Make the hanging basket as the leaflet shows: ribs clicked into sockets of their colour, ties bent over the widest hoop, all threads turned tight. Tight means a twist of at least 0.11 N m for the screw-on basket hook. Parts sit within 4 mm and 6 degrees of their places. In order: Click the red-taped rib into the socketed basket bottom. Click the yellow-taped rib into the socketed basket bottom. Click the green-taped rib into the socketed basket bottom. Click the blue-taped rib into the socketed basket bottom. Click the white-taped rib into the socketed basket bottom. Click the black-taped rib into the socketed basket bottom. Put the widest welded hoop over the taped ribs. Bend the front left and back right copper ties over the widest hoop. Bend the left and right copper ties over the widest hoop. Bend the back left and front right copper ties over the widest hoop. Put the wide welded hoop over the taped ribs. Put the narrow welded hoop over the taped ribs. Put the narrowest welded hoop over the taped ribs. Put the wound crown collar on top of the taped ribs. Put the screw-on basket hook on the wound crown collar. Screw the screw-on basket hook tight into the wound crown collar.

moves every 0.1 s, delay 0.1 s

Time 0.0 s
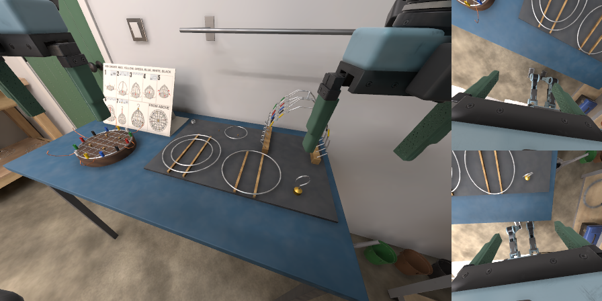C540 R545531291500600501599500486110e611500259 L439528308499600500599501486110e385484254 E507540

hold
R500497499e499510510 L500497500
R499489499e497521523 L500489499e503487495
R499481500e493520526 L500481499e505477492
R500477500e493502515 L500476500501500500500e505474493
R500477500e496486503 L500476500e504476496
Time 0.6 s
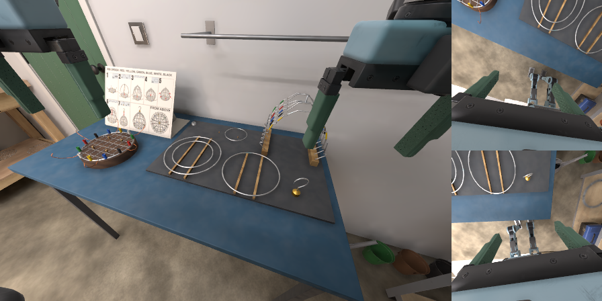C540 R545530292500600501599500486110e610511267 L439527309499600500599501486110e387483253 E507540

R500481500e499481498 L500481500e503478498
R500490501e501487498 L500490501499500500500e502484500
hold
hold
R500500500 L500500500
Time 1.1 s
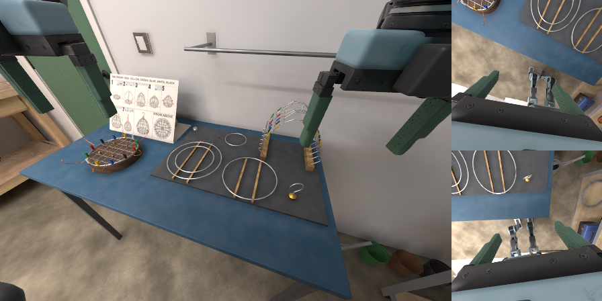C540 R546532295500600501599500486110e609513270 L440528311499600499599500487110e388482254 E507540

hold
hold
R507502498e507497493 L499503510504503499460e494507505
R514504497e514495486 L497507520509507498460e487515509
R519506496e519495481 L495510528513509497460e485517508
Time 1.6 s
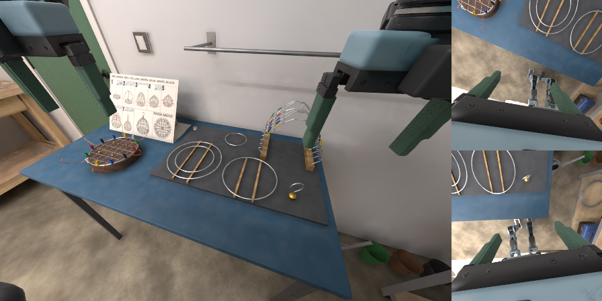C540 R548532294500600501599500486110e610513269 L439529314501600503599500483096e388483255 E507540

R522507495e520497480 L495511532515510496460e486516505
R522507494e519501481 L496511533515511496460e487516505
R521506494e517503483 L496510533515511497460
R516505496e513500485 L496509528512509497468
R512504497e509498488 L497506521510506498500
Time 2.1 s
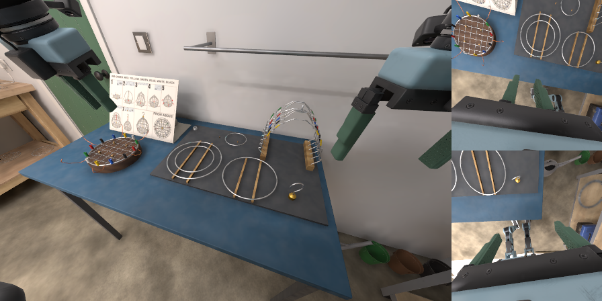C540 R559536291500600501599500486110e620512259 L437535330510596528594501465024e380491258 E507540

R507501498 L498503511506503499500
hold
hold
hold
B500501497
B500504489
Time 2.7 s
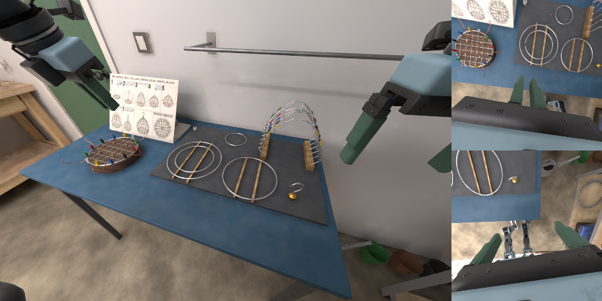C540 R561537291500600501599500486110e623512255 L437536335513593534592502461014e378494259 E507540

B500509478
B500514466
B501518454
B501522444
B501525436
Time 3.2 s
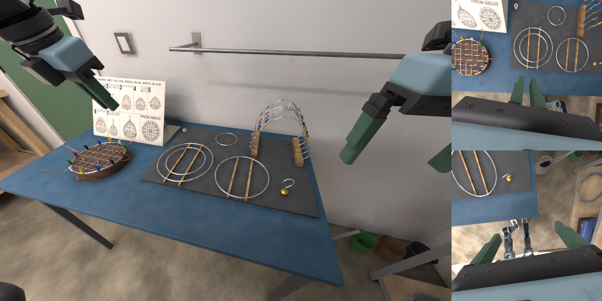C540 R561537291500600501599500486110e623512256 L437536334513593534592502461014e378494259 E507540

B501528430
B502529425
B502530423
B502531421
B502531422
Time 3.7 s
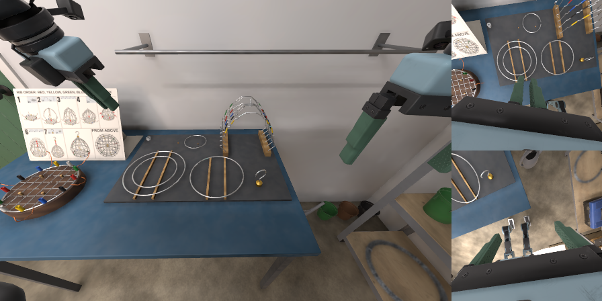C540 R561536291500600501599500486110e623512256 L437536334513593534592502461014e378494259 E507540

B502530424
B501528429
B501525435
B501521444
B501518454
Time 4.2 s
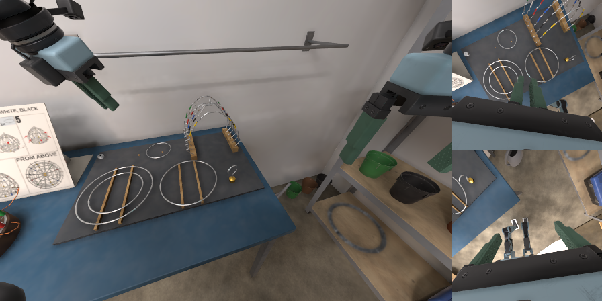C540 R561536291500600501599500486110e623512256 L437536334513593533592502461014e378494259 E507540

B500514464
B500510475
B500505488
hold
hold
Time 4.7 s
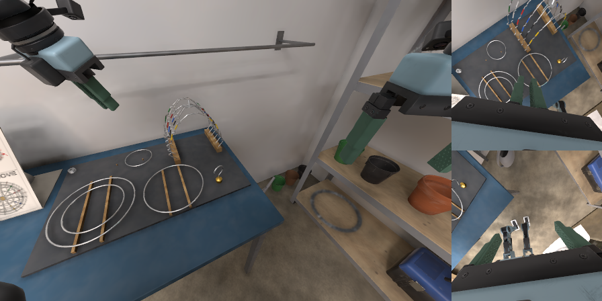C540 R561536291500600501599500486110e623512256 L437536334513593534592502461014e378494259 E507540

hold
hold
R500500500 L500501502
R505502499 L501504509504503499500
R511504497 L503508518508506498500
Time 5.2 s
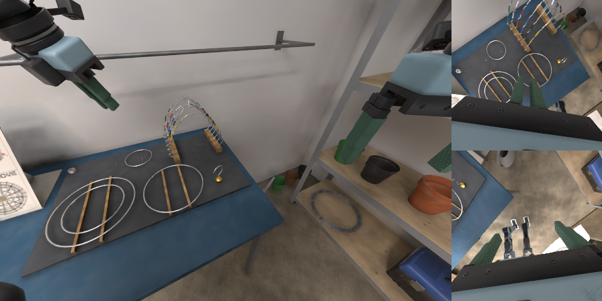C540 R561536291500600501599500486110e623512256 L437536335513593534592502461014e378494259 E507540

R515505496 L505512526511508497500
R517505496 L505514531513510497500
R520506495 L505515533515511497500
R522507494 L505515533515510496500
R524508494 L506515533515510496500
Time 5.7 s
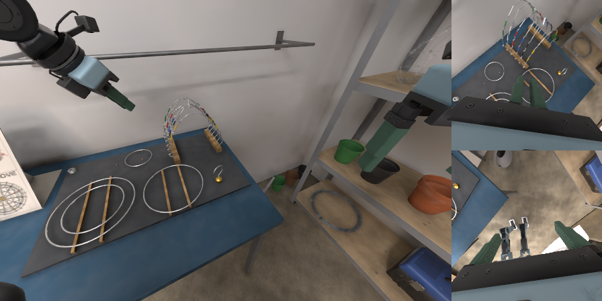C540 R569539289500600501599500486110e628516250 L439542348524584549585506448014e376501263 E507540

R524508494 L506514533515511496500
R524508494e513508480 L506514533515511496500
R524507494 L505514532515510496500
R524507494 L505514532515510497500
R523508494499501500500 L506514532514511497500
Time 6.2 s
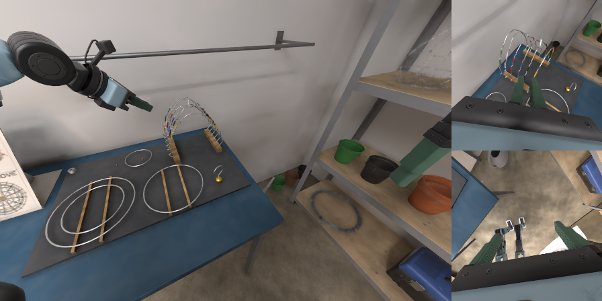C540 R582543285500600501599500486110e635521241 L443550365540567563574516435014e374510269 E507540

R522508495 L507514532514511496500
R521507495 L506514531515511496500
R519505495 L505514530515511496500
R516505496 L504513529514510496500
R512504497 L503511524511508497500
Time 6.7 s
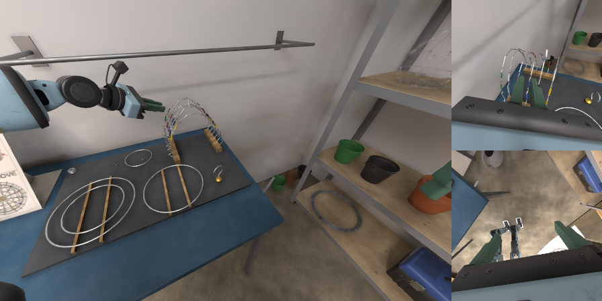C540 R594547282500600500599500485110e640528231 L446559383559545567560531426014e376529281 E507540

R509503498 L503508518509506498500
R505501499 L502504509
L500502503502501499500
R501500500
hold
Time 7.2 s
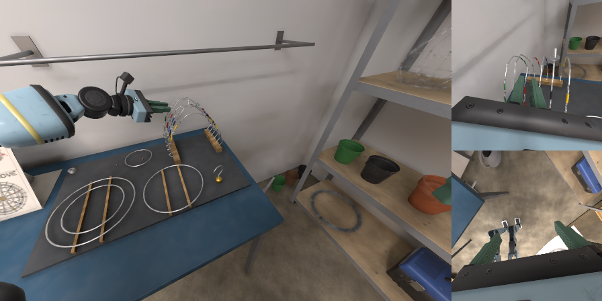C540 R597548282500600500599500485110e641529229 L448561390565536567556537426014e377537284 E507540

hold
hold
hold
L509506509
L517512518
L520514521
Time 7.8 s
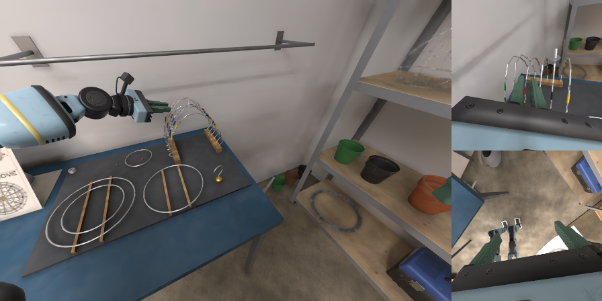C540 R598548282500600500599500485110e641529229 L449562391565536567556537426014e379537285 E507540

L516511518
L510505510
hold
hold
hold
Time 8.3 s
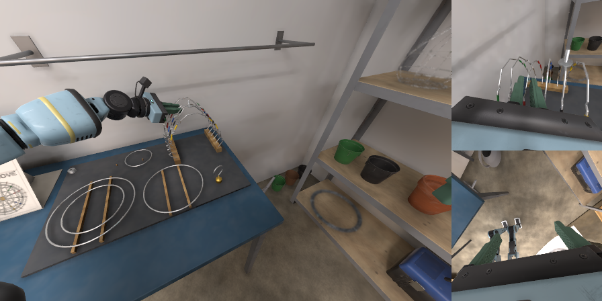C540 R598548282500600500599500485110e641529229 L456567398565536567556537426014e386540292 E507540

L500501500500500500487
hold
hold
hold
L500498500
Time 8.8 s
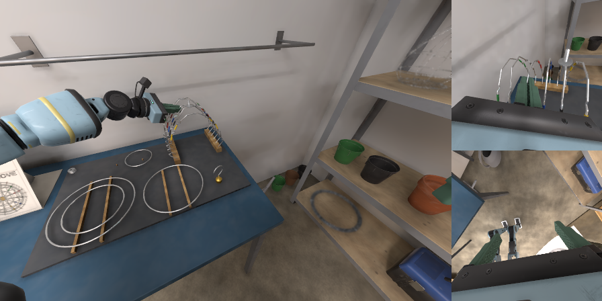C540 R598548282500600500599500485110e641529229 L456567398565536567556537426002e386541292 E507540

L499487500
L497476499
R500500499 L487474494
L474480488
L461488482
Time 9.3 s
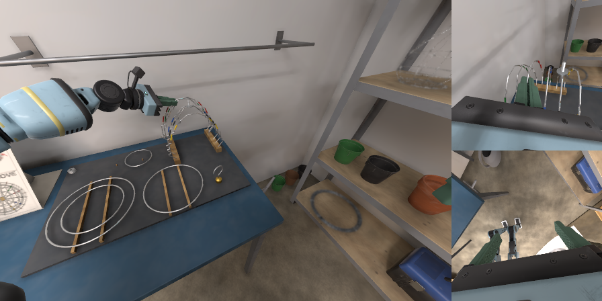C540 R598549281500600500599500485110e641529229 L452558397565536567556537426002e384537290 E507540

L453495478
L449499477
L449499476
L450500476
L450500476
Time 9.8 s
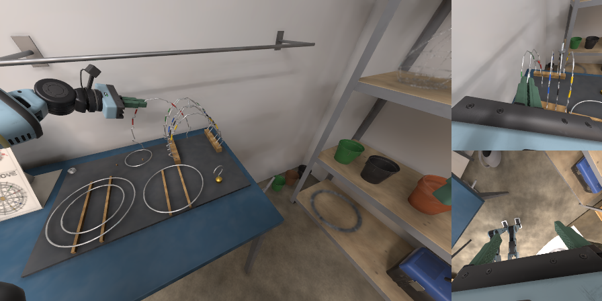C540 R598549281500600500599500485110e641529229 L424556384565536567556537426002e368539272 E507540

L449500477
L449499477
L450498475
L452497472
L458494466500499500500
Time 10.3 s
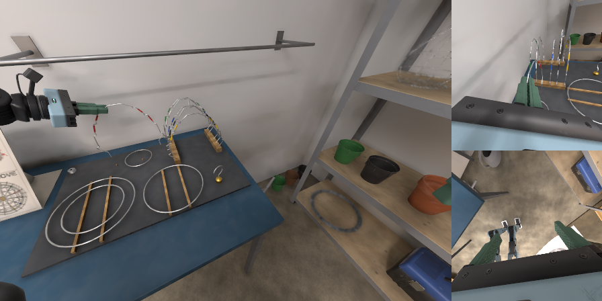C540 R598549281500600500599500485110e641529229 L397555371565536567556537426002e359541256 E507540

L464491460500498500500
L467489457500497500500
L467489456500497500500
L467490456500498500500
L467491455500498500500
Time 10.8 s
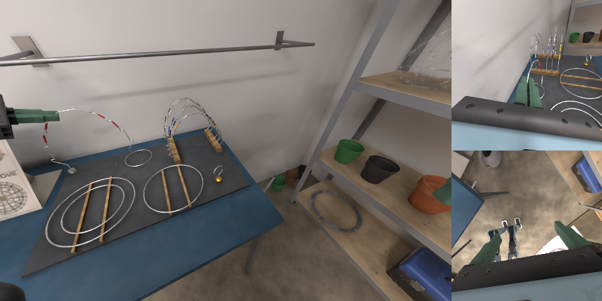C540 R598549281500600500599500485110e641529229 L380550351562536570559537429002e354543238 E507540

L469493455500498500500
L469494454500497500500
L470496453500497500500
L471497453500497500500
L471497452500497500500
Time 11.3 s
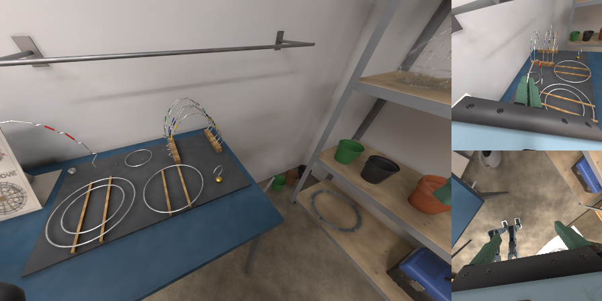C540 R598549281500600500599500485110e641529229 L363547326558536573563537432002e354549217 E507540

L471498452500497500500
L471498452500497500500e508509471
L471498452500497500500e507505475
L471497453500497500500e508505477
L471497453500497500500e508503479
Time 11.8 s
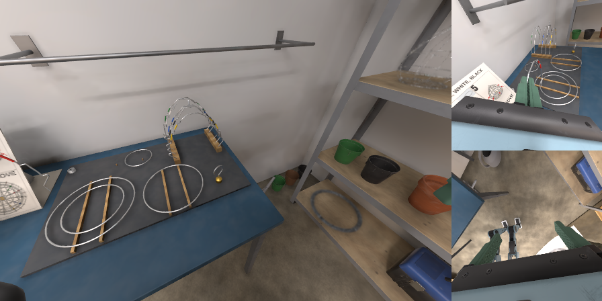C540 R598548281500600500599500485110e641529229 L347545300553536577567537436002e358555200 E507540

L471498453500497500500e508500480
L471498452500497500500
L471498452500497499500
L471498453500497499500
L472498453500497500500e504493490
